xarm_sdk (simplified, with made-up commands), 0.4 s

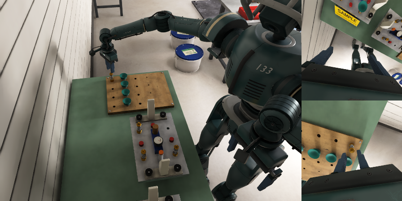R 444 -611 90, -1 0 -100, 26 -96 0, 32. L 315 259 353, 0 0 -100, 0 -100 0, 110. Base. Camera 675 425 902, -30 -63 -72, -91 41 2
right.set_servo_cartesian([443.6, -611.1, 90.4, -180.0, 0.5, 15.4])
right.set_gripper_position(248)
left.set_servo_cartesian([314.9, 259.1, 353.2, 179.9, 0.0, 0.1])
left.set_gripper_position(850)
base.move(0.0, 0.0, 0.0)

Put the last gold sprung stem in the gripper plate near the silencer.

right.set_servo_cartesian([444.0, -611.7, 83.9, -180.2, 0.5, 15.4])
left.set_servo_cartesian([314.9, 259.3, 353.2, 179.9, 0.0, 0.1])
base.move(0.1, 0.0, 0.0)
